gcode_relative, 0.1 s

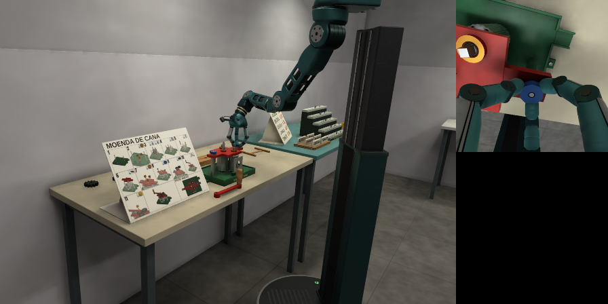R 364 -372 146, -1 0 -100, -84 -54 1, 22, tips 0 -20 151, 17 10 151, -16 9 151. Base. Camera 508 1330 576, -6 -96 -27, -100 4 4

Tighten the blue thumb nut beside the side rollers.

G91 G1 X-0.2 Y0.3 Z-0.1 A0.0 B-0.2 C-12.5 S7.8
